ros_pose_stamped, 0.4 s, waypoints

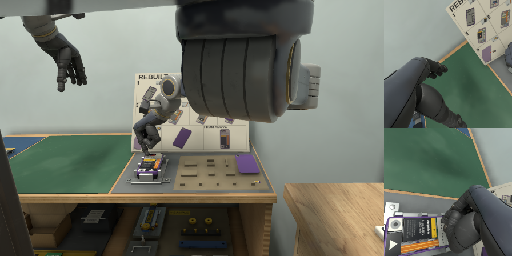R 533 12 49, -1 0 -100, 49 87 0, 0, tips 21 44 81, 17 48 125, 6 44 74, -10 40 66, -22 38 60. L 490 190 271, 0 0 -100, -100 0 0, 96, tips 15 12 123, 21 -106 124, 4 -106 125, -13 -107 122, -28 -104 102. Base. Camera -192 -174 362, 95 6 -31, 5 -100 -3
right_pose: {position: {x: 0.5329, y: 0.0123, z: 0.0493}, orientation: {x: -0.255, y: -0.967, z: 0.000, w: 0.003}}
right_gripper: {position: 0.0000}
right_thumb: {thumb_x: 0.0211, thumb_y: 0.0441, thumb_z: 0.0806}
right_index: {index_x: 0.0171, index_y: 0.0484, index_z: 0.1247}
right_middle: {middle_x: 0.0057, middle_y: 0.0438, middle_z: 0.0741}
right_ring: {ring_x: -0.0102, ring_y: 0.0402, ring_z: 0.0662}
right_little: {little_x: -0.0220, little_y: 0.0384, little_z: 0.0597}
left_pose: {position: {x: 0.4897, y: 0.1902, z: 0.2706}, orientation: {x: 0.707, y: -0.707, z: -0.001, w: 0.000}}
left_gripper: {position: 0.0960}
left_thumb: {thumb_x: 0.0151, thumb_y: 0.0120, thumb_z: 0.1231}
left_index: {index_x: 0.0211, index_y: -0.1057, index_z: 0.1242}
left_middle: {middle_x: 0.0040, middle_y: -0.1062, middle_z: 0.1253}
left_ring: {ring_x: -0.0125, ring_y: -0.1069, ring_z: 0.1216}
left_little: {little_x: -0.0281, little_y: -0.1044, little_z: 0.1022}
base: {forward: 0.0000, left: 0.0000, turn_left: 0.000}

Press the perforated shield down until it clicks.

right_pose: {position: {x: 0.5318, y: 0.0093, z: 0.0600}, orientation: {x: -0.301, y: -0.954, z: 0.000, w: 0.003}}
right_thumb: {thumb_x: 0.0211, thumb_y: 0.0442, thumb_z: 0.0807}
right_index: {index_x: 0.0174, index_y: 0.0488, index_z: 0.1252}
right_middle: {middle_x: 0.0057, middle_y: 0.0438, middle_z: 0.0740}
right_ring: {ring_x: -0.0102, ring_y: 0.0401, ring_z: 0.0665}
right_little: {little_x: -0.0219, little_y: 0.0384, little_z: 0.0596}
left_pose: {position: {x: 0.4895, y: 0.1901, z: 0.2707}, orientation: {x: 0.707, y: -0.707, z: -0.001, w: 0.000}}
base: {forward: -0.0001, left: -0.0001, turn_left: 0.000}
